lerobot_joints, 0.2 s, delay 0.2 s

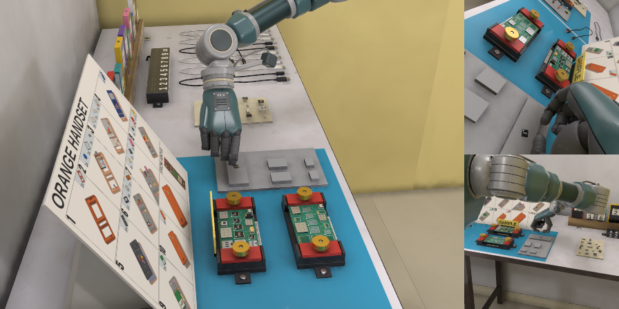R joints 65 43 -83 71 114 -59 -76, 566 -147 34, 1 1 -100, 0 100 1, 5, tips 18 32 106, 18 62 108, 6 43 74, -10 40 66, -21 39 59. Torso joints 708. Base. Camera 631 740 616, -7 -84 -54, -100 9 -2
{"j1.pos": 65.1, "j2.pos": 43.2, "j3.pos": -83.3, "j4.pos": 71.5, "j5.pos": 113.7, "j6.pos": -59.4, "j7.pos": -76.4, "grip.pos": 6, "thumb_x.pos": 17.8, "thumb_y.pos": 32.2, "thumb_z.pos": 106.2, "index_x.pos": 18.2, "index_y.pos": 62.0, "index_z.pos": 108.2, "middle_x.pos": 6.3, "middle_y.pos": 43.2, "middle_z.pos": 73.8, "ring_x.pos": -9.9, "ring_y.pos": 40.1, "ring_z.pos": 65.9, "little_x.pos": -21.2, "little_y.pos": 39.4, "little_z.pos": 59.2, "t1.pos": 707.8, "forward.pos": 0.0, "left.pos": 0.0, "turn_left.pos": 0.0}

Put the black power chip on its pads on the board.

{"j1.pos": 64.7, "j2.pos": 40.9, "j3.pos": -82.6, "j4.pos": 68.2, "j5.pos": 114.5, "j6.pos": -66.9, "j7.pos": -86.7, "grip.pos": 5, "thumb_x.pos": 17.8, "thumb_y.pos": 32.3, "thumb_z.pos": 106.2, "index_x.pos": 18.2, "index_y.pos": 61.9, "index_z.pos": 108.1, "middle_x.pos": 6.3, "middle_y.pos": 43.3, "middle_z.pos": 74.0, "ring_x.pos": -10.0, "ring_y.pos": 39.9, "ring_z.pos": 65.0, "little_x.pos": -21.0, "little_y.pos": 39.4, "little_z.pos": 59.2, "t1.pos": 707.8, "forward.pos": 0.0, "left.pos": 0.0, "turn_left.pos": 0.0}
